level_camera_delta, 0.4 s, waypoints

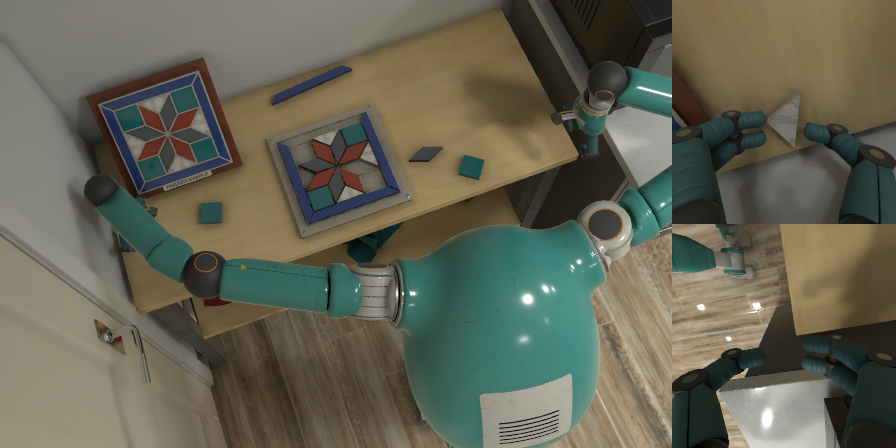R 434 1500 767, 0 100 -1, -21 1 98, 35, tips 0 -27 129, 12 25 131, -12 25 131. L -571 1631 629, 0 100 1, -9 1 -100, 37, tips 0 29 131, 12 -25 131, -12 -25 131. Base. Camera 1649, -6 93 36, 100 6 0

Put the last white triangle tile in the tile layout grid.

R500500500500500500499t500500501i500500500m500500500 L501507497500499500489t500493498i500505500m500505500 B500500500
